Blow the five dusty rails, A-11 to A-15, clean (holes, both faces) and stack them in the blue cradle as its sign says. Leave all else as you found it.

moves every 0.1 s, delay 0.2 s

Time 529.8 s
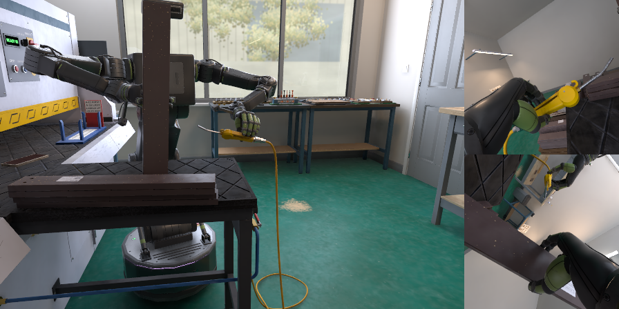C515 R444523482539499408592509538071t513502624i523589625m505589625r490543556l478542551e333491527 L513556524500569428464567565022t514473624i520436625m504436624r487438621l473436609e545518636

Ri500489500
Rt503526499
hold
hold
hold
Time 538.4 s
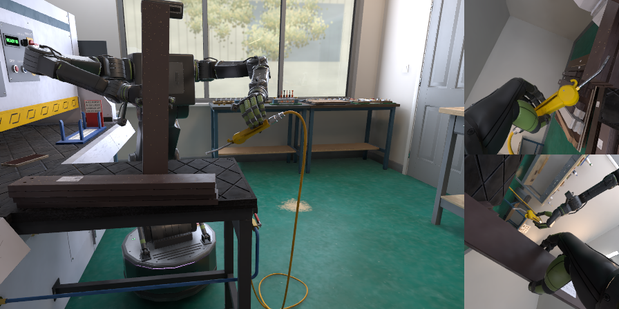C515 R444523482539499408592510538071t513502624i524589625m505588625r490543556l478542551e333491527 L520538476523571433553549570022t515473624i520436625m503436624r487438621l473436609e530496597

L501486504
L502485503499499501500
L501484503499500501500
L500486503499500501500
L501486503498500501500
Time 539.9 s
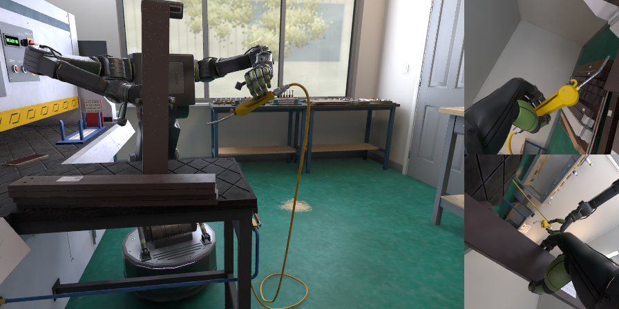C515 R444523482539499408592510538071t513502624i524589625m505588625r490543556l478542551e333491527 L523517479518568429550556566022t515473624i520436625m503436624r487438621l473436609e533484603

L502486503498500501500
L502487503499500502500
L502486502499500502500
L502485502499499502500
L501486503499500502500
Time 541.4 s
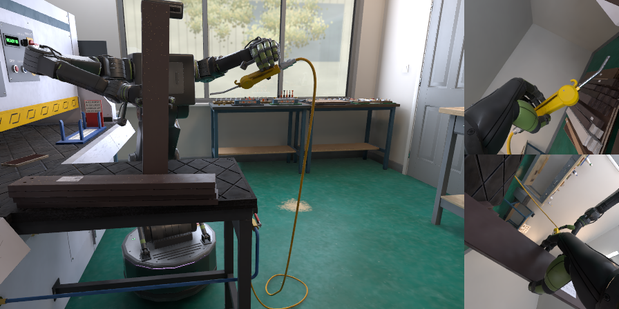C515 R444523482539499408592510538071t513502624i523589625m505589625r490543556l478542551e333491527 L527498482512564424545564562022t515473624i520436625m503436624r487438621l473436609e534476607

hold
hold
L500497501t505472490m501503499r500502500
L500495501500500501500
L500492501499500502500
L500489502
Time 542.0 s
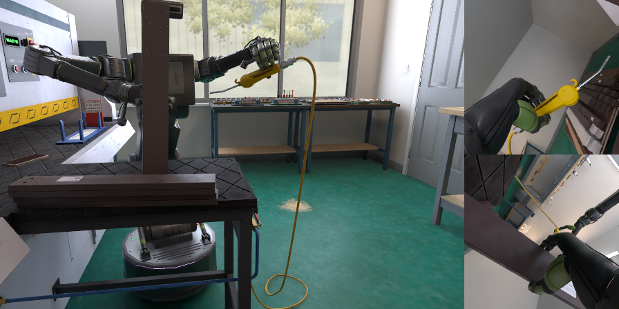C515 R444523482539499408592510538071t513502624i523589625m505588625r490543556l478542551e333491527 L527497482512564424545564562022t514473624i520436625m504436624r487438621l473436609e534475607

L501488502499499502500
L501488502
L501488501499500502500
L501487501499500502500
L501488502499500502500
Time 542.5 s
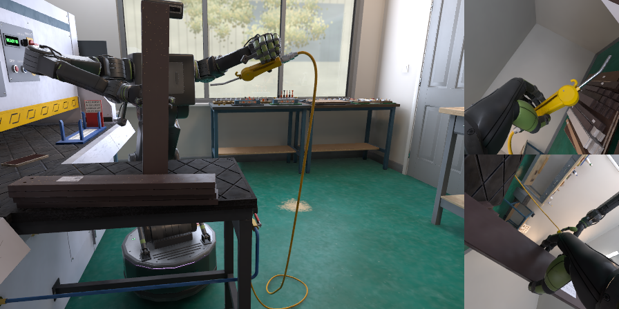C515 R443523482539499408592510538071t513502624i523589625m505588625r490543556l478542551e333491527 L528492482510563423543567561022t514473624i520436625m504436624r487438622l473436609e533473608

L501488502499500502500
L502487502499500502500r500504499
L501487501499500502500
L501488501499500502500
L501488502499500502500
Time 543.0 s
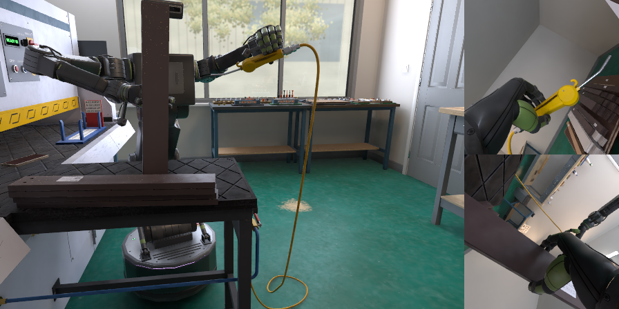C515 R444523482539499408592510538071t513502624i523589625m505588625r490543556l478542551e333491527 L529486482508563422541569560022t514473624i520436625m504436624r487438622l473436609e532471608

L501487502499499502500
L501487502499499502500
L501488501500500502500
L501488501500500502500
L501487501499500502500
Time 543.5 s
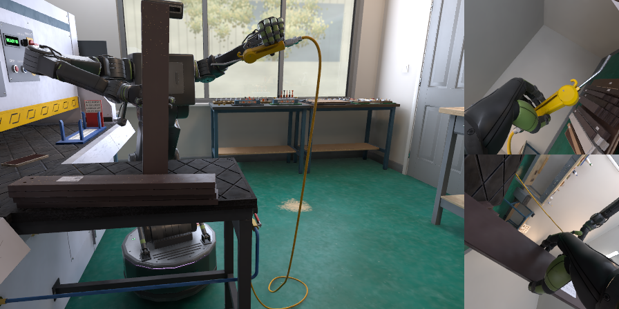C515 R444523482539499408592510538071t513502624i523589625m505588625r490543556l478542551e333491527 L530481482506562422538571559022t514473624i520436625m504436624r487438622l473436609e531468608

L501488502499500502500
L501489502499500502500
L501490502499500502500
L500491501499500502500
L500492501
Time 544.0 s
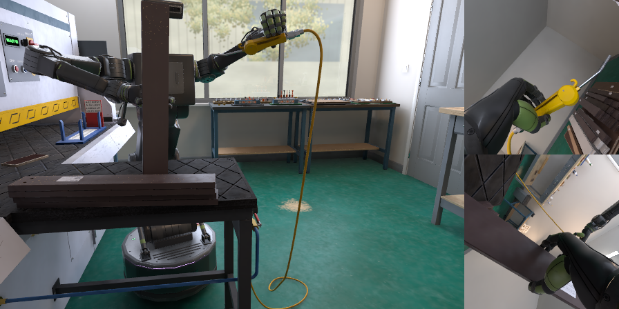C515 R443523482538499408592510538071t513502624i523589625m505588625r490543556l478542551e333491527 L531475483503561421535573558022t514473624i520436625m504436624r487438622l473436609e530466608

L500492502500499501500
L500491502500499502500
L499491501
L500492501500500501500
L500492501500500501500
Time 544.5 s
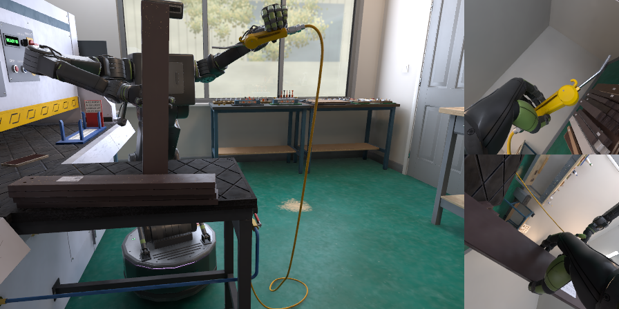C515 R443523482538499408592510538071t513502624i523589625m505588625r490543556l478542551e333491527 L531471483502561421533574558022t514473624i520436625m504436624r487438622l473436609e529464608

L500492502499500502500
L500492502
L501492502500500501500
L500491501500500501500
L500492501500500502500
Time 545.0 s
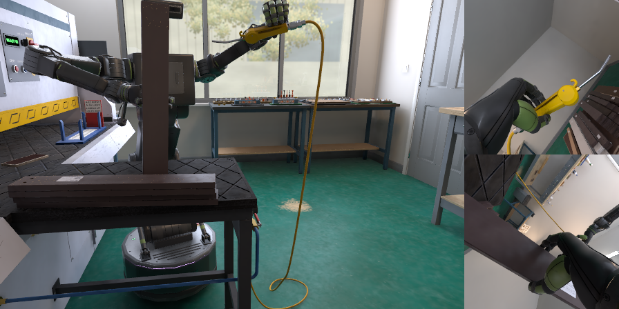C515 R444523482538499408592510538071t513502624i523589625m505588625r490543556l478542551e333491527 L532468483500561421532575558022t514473624i520436625m504436624r487438622l473436609e528463608

L500492502
L500492502500500501500
L499492501499500501500
L500492501499500502500
L500492502
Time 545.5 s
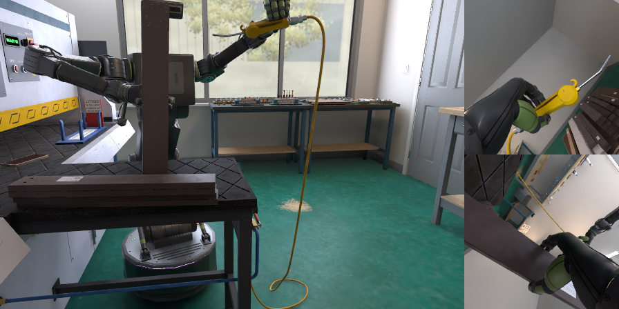C515 R443523482538499408592510538071t513502624i523589625m505588625r490543556l478542551e333491527 L532465483498561420530576557022t514473624i520436625m504436624r487438622l473436609e527462607

L500491502500499501500
L500491502500500501500t506472490i500518493r501504498
L500491501500500502500
L500492501
L500492501499500501500
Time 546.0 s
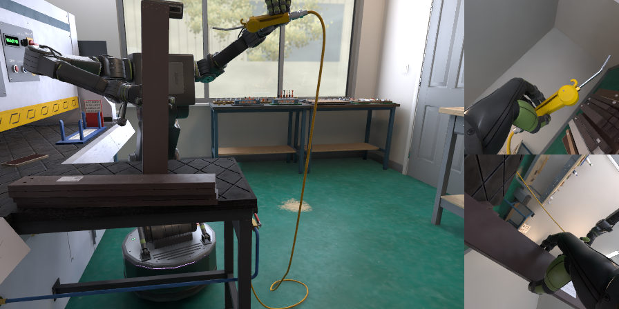C515 R443523482538499408592510538071t513502624i523589625m505588625r490543556l478542551e333491527 L532461483497561420528577557022t515473624i521436625m504436624r487439621l473436609e526460607

L500492502499500501500
L500493502500500502500
L500492502
Rt505526499i499489500m502488499 L500493501500500501500
L500494501
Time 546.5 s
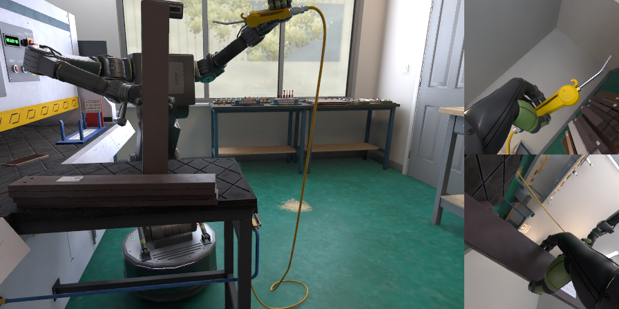C515 R443523482538499408592510538071t513502624i523589625m505588625r490543556l478542551e333491527 L533458483495560420527578557022t515473624i521436625m504436624r487439621l473436609e525460606

L499496501
L499497502
hold
hold
hold
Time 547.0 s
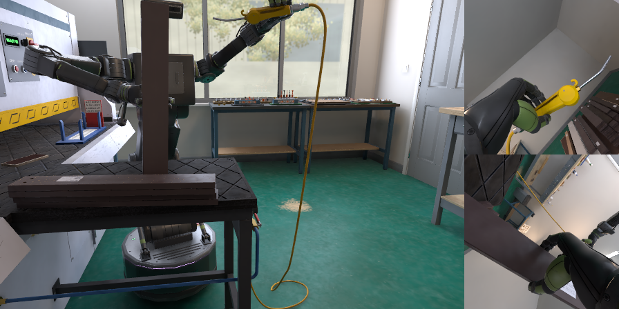C515 R443523482538499408592510538071t513502624i523589625m507588625r490543556l478542551e333491527 L533456483495560420526578557022t515473624i521436625m504436624r487439621l473436609e524459606

hold
hold
hold
L500498505498497500500t505475492i499515495m500502500r500503499
L500498510496495500500t505481494i499512496m499500500r500502499
L500498517494491499500t505485496i499510497m500499500
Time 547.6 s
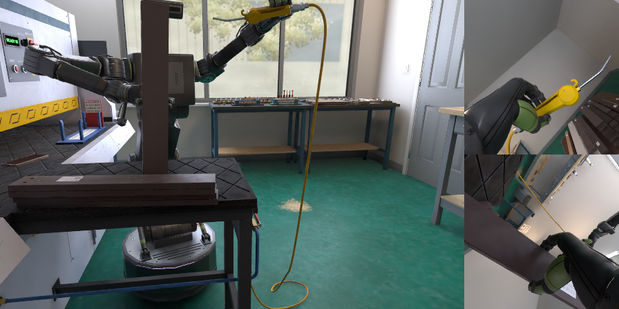C515 R443523482538499408592510538071t513502624i523589625m507588625r490543556l478542551e333491527 L533456483495560420526578557022t515473624i521436625m504436624r487438621l473436609e525459607

L500498523492487498500t504488497i499509497m500498500r500501500
L500498527491486498500t503490498i500507498
L500498528491485498500t503490498r500501500
L500499527491485497500i500506498
L500498526491485497500t501488498
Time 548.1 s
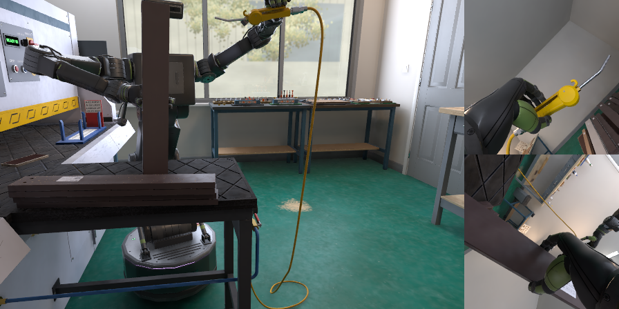C515 R444523482539499408592510538071t513502624i523589625m507588626r490543556l478542551e333491527 L534455494514548414517585550028t516478625i521435625m504434624r487437622l473436609e537465624

Rt506527499m499488498 L500498525490485498500t500488498i499506499r501501499
L500498523491486498500t499488498e507513510
L500498518493490498500t499488498i499506499r501501500e503505507
L500498511496494498500r500501500e501502503
L500499505498497499500
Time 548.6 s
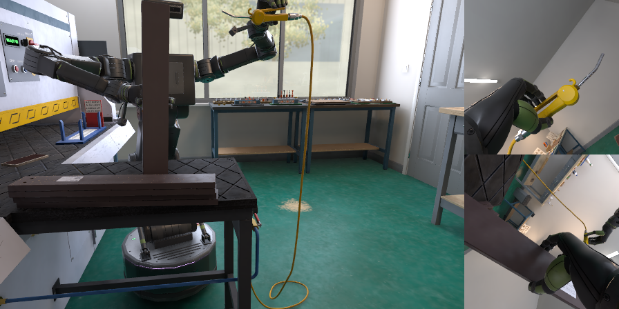C515 R444523482539499408592510538071t513502624i522589625m506588625r490543556l478542551e333491527 L536454507539532414508592538032t517480625i521433626m504433624r487436621l473436609e542474631

hold
Lt498488497i500506498
L500499501
hold
Lt498488498
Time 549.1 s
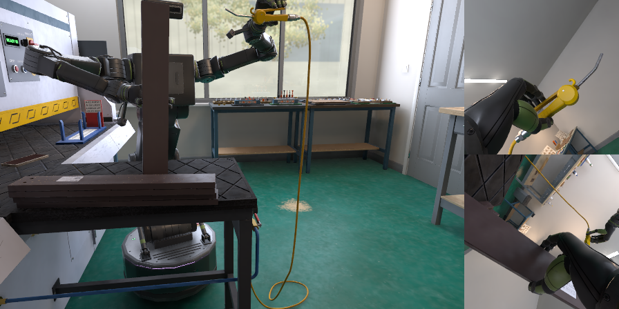C515 R444523482539499408592510538071t513502624i522589625m506588625r490543556l478542551e333491527 L536454509543529414508593536033t517481625i521433626m504433624r487435622l473436609e543475631

L499499501
L498499501
hold
hold
hold
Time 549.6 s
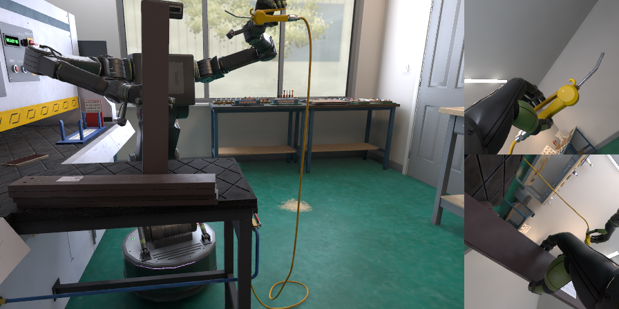C515 R444523482539499408592510538071t513502624i522589625m506588625r490543556l478542551e333491527 L536454509543529414508593536033t516481625i521433625m504433624r487435622l473436609e543475631

hold
hold
hold
hold
hold
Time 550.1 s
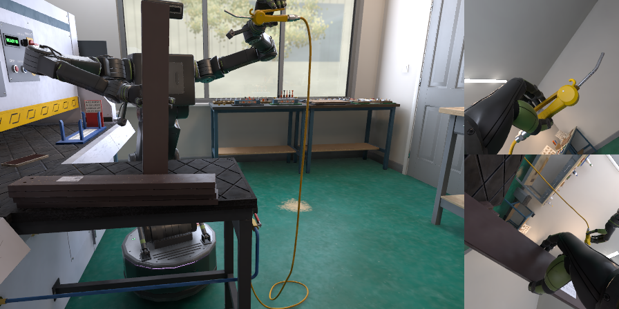C515 R444523482539499408592510538071t513502624i522589625m506588625r490543556l478542551e333491527 L536454509543529414508593536033t516481625i521433625m504433624r487435622l473436609e543475631

Lt497487498i500505499r501502499
hold
R499500502 L500499502501499500500
R499495502 L501500504501498499500
R499489502e501491501 L501502508500497498500
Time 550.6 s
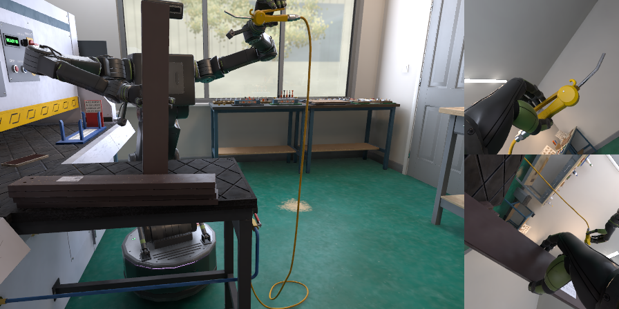C515 R444523482539499408592510538071t513502624i522589625m506588625r490543556l478542551e333491527 L536454509543530415508593536033t515481625i521433625m504433624r487435622l473436609e543475631

R500481501501501499500 L503504514499495498500
R500477498502503498500t499527498i500488500m499488498 L504505518499493497500
R500482495505505496500t495528498i500487500 L504506521500491496500
R500486490507507495500t494528498 L504507521500490496500
R500489486509510494500t494528498 L505507520500491496500
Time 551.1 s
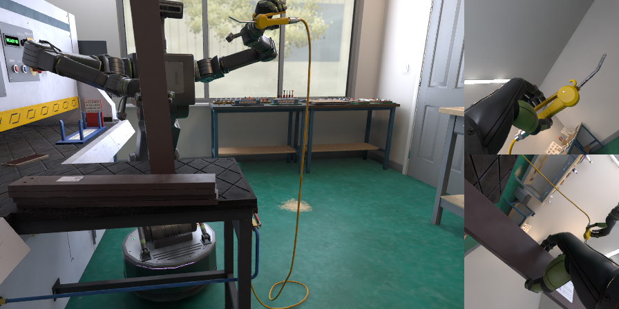C515 R443517481536502407593507536071t520503624i523590625m506588625r490543556l478542551e333485528 L538457515552528419508593537033t515481625i521433625m504433624r488435622l473436609e544476635

R500491484511511492500 L506508519500491496500
R500492484512512492500 L505507519500491496500
R499493485512512492500i499486500m499486498 L505507520500490496500
R498492487511512492500e513490497 L505507521500490496500
R496494489511512493500t497529497 L505508521500490496500
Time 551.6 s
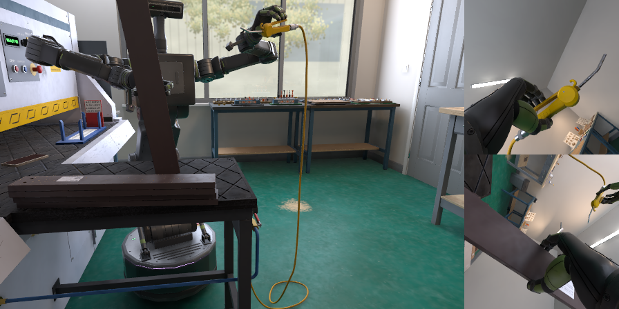C515 R443513472519517403598489517071t516503624i524590625m506589625r490543556l478542551e339482526 L542461526567523429508592538033t515481625i521433625m504433624r488435622l473436609e545478639

R495494490511512493500 L506508521500490496500
R495495491512512492500 L506508521500490496500e501503505
R495495492512512492500 L505507520500490496500e501501505
R494496494511512492500 L505506519499491496500e501502504
R494498496511512493500t498528498i500487500 L504506517500492496500
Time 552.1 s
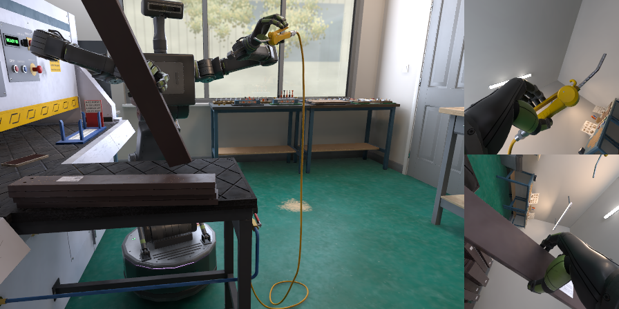C515 R441512466502537407596474491071t515503624i524590625m506589625r490543556l478542551e344478525 L546466537580518443507592539033t515481625i521433625m504433624r488435622l473436609e546481643

R493500498512512493500 L504506516500492496500
R493501500512512492500t498527498i499488500m500487499 L504505515500493497500
R493501501511512492500 L504504514500494498500
R494502503511512493500 L503504513500494498500
R495503506511511493500e507496499 L502504511500494497500
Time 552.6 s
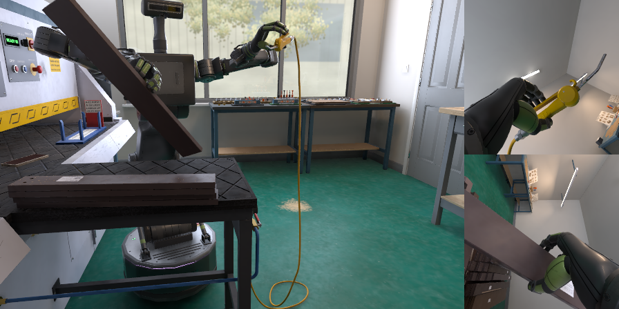C515 R437514464489558419587465464071t514503624i525589625m506589625r490543556l478542551e347476524 L549470546589512455507592539033t515481625i521433625m504433624r488435622l473436609e546483645

R495504508512511492500e508497499 L502503510500495498500
R495505510512512492500e506498499 L502501509500496498500
R495505512512512493500e507498499 L501501508500497498500
R496505514511512493500 L501501507500497499500
R497505515511512492500 L501501506500498499500
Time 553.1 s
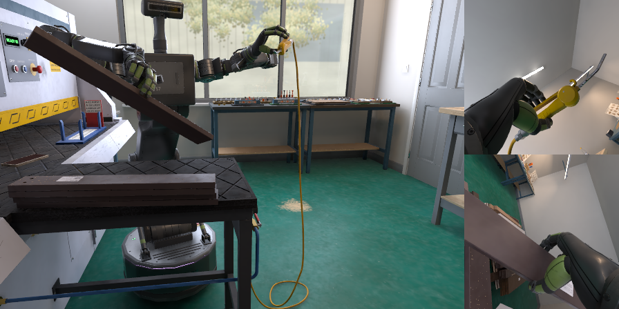C515 R434518468483576437571465438071t513503624i524589625m507589626r490543556l478542551e350475524 L551472551593509464507592540033t515481625i521433625m504433624r488435622l473436609e547484646

R499507518512512492500 L500500504500498499500
R500506520512512493500
R501506522512512493500t501527498m499486498 L499498501
R501507523512512493500
R502507525512512492500
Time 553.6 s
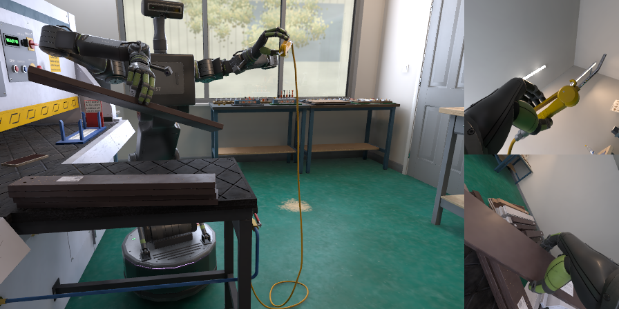C515 R434523478483590460550472418071t512503624i524589625m506589626r490543556l478542551e353476523 L552473553594508467507591540033t515481625i521433625m504433624r488435622l473436609e547485646

R504506527511512492500e509499498
R506504529511511493500e511499498
R508504531512511493500e512499498
R509505531512511493500e512500498
R508504528510510494500e511501498
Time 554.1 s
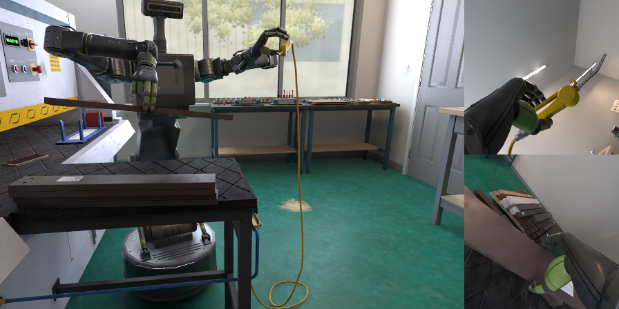C515 R437528492491598483527486405071t513503624i524589625m506589626r490543556l478542551e358476522 L552473553594508467507591540033t515481625i521433625m504433624r488435622l473436609e547485646

R505502522508508495500t502527498i499487500m500486498e507503498
R503500515506506496500e505501499
R501499508e504499500
R499498504501501500500
hold
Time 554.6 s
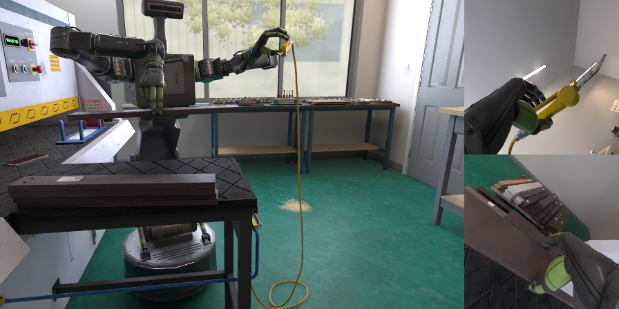C515 R441531505500600499512499401071t513503624i524589625m506589626r490543556l478542551e361477521 L552473553594508467507591540033t515481625i521433625m504433624r488435622l473436609e547485646

hold
hold
hold
hold
R498498500 L497498501
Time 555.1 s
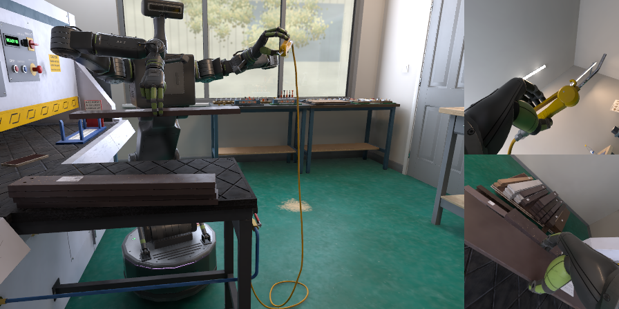C515 R441531505500600500511500401071t513503624i524589625m506589626r490543556l478542551e362476521 L552473553594508467507591540033t515481625i521433625m504433624r488435622l473436609e547485646

R498498500500500499500
hold
Rt503527498
hold
hold
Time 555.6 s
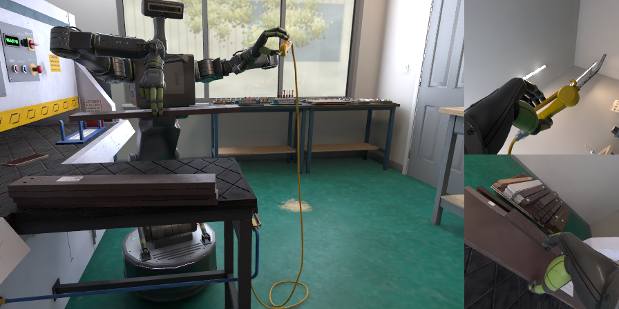C515 R441531505500600500511500401071t513503624i524589625m506589626r490543556l478542551e361477521 L552473553594508467507591540033t515481625i521433625m504433624r488435622l473436609e547485646

B499500497
B497499491
B494498484
B491497477
B489497470
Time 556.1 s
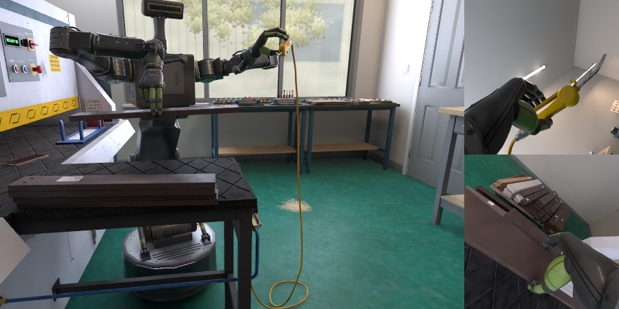C515 R438531505500600500510500400071t514503624i524589625m506589626r490543556l478542551e357477523 L550473551593508465507591540033t515481625i521433625m504433624r488435622l473436609e546485643

B486496464
B484496457
B482495452
B480495445
Rt500527498 B478495440
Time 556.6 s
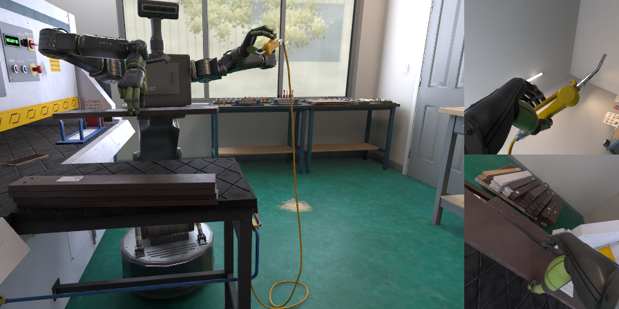C515 R417531509500600500497500400071t514503624i524589625m506589626r490543556l478542551e337477539 L533473540588508453512591538033t515481625i521433625m504433624r488435622l473436609e541485631

B476494435
B474494432
B472493428
B471493424
B471493421
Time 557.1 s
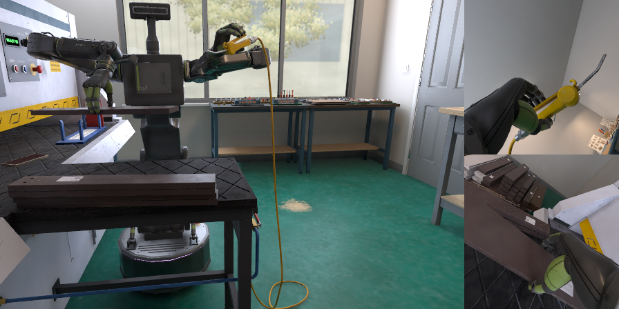C515 R380531522500600500473500404071t513503624i524589625m506589626r490543556l478542551e309477572 L501473525574508434521591535033t515481625i521433625m504433624r488435622l473436609e529485611

B470494419
B469493417
B468493416
B468493415
B468493416
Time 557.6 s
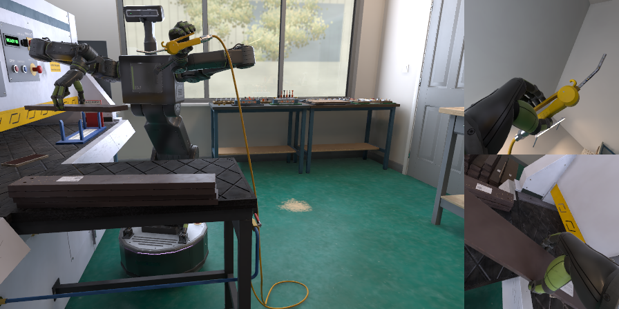C515 R339531551500600500445500416071t513503624i524589625m506589626r490543556l478542551e286477621 L455473517551508414530591527033t515481625i521433625m504433624r488435622l473436609e508485591

B468493415
B469493417
B470493418
B470493421
Rt503527498i498487500 B471493424
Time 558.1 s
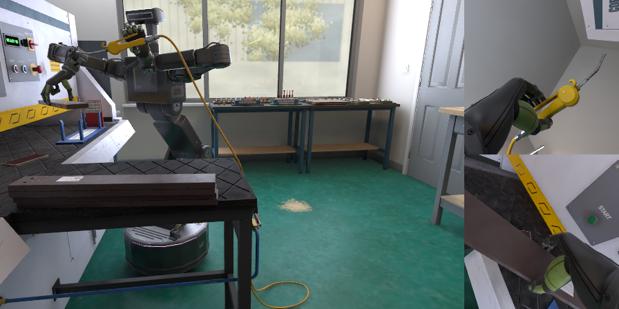C515 R308531594500600500422500438071t513503624i524589625m506589626r490543556l478542551e280477676 L408473525522508403537591516033t515481625i521433625m504433624r488435622l473436609e481485578

B472493426
Li500504500r500501499 B474494430
B476495435
B478495439
B479495444
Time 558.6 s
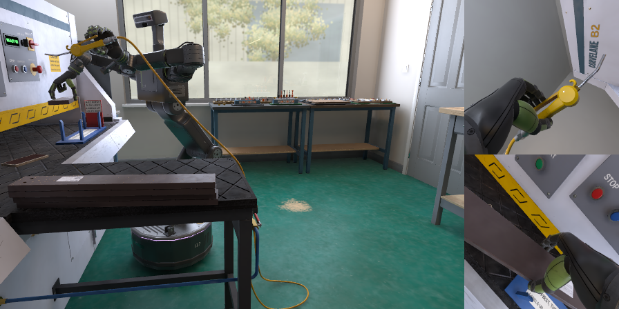C515 R293531637500600499408500461071t515503624i523590625m506589626r490543556l478542551e288477722 L370473544494508400540591505033t515481625i521433626m504433624r487434622l473436609e456485574

Rt500527498 Lr500501500 B481495450
B484495456
B487496463
B488497469
B491498475
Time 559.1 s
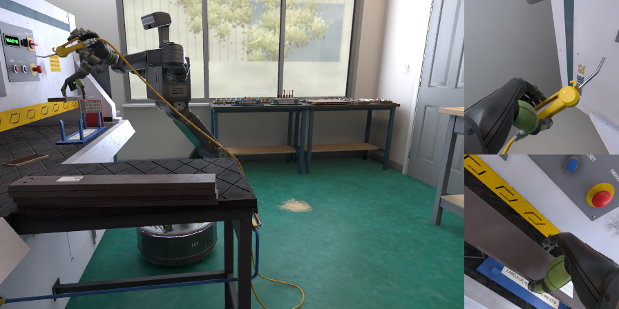C515 R290531669500600499402500480071t514503624i523590625m506589626r490543556l478542551e300477751 L348473562475508403540592497034t515481625i521432626m504432625r487433622l473436609e438485576

B494498483
B496499490
hold
L501498501
hold
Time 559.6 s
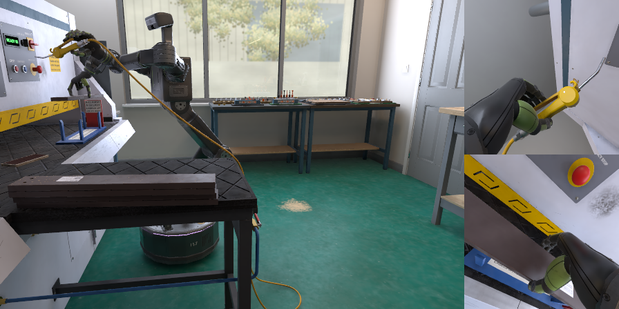C515 R290531680500600500401500487071t514503624i523590625m506589626r490543556l478542551e305477760 L340473570468508405540591494034t515481625i521432626m504432625r487433622l473436609e433485577

hold
hold
hold
hold
hold
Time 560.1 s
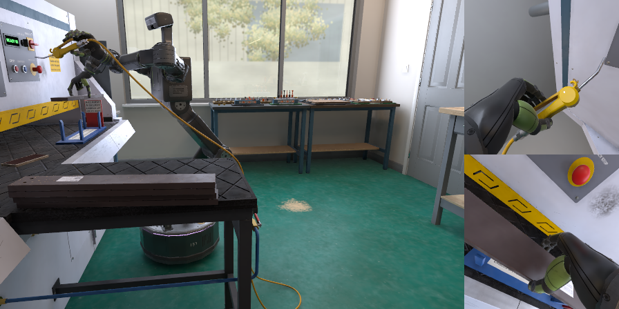C515 R290531680500600500401500487071t514503624i523590625m506589626r490543556l478542551e305477760 L341473570468508405540591494034t515481625i521432626m504432625r487433622l473436609e433485577

hold
hold
hold
hold
hold
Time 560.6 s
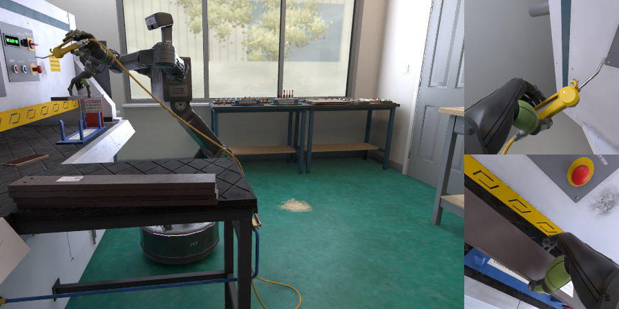C515 R290531680500600500401500487071t514503624i523590625m506589626r490543556l478542551e305477760 L341473570468508405540591494034t515481625i521432626m504432625r487433622l473436609e433485577

R497501501
R492506502501499501500t500527498m501486498
R487515503502498501500
R484524503503497501500
R486533503
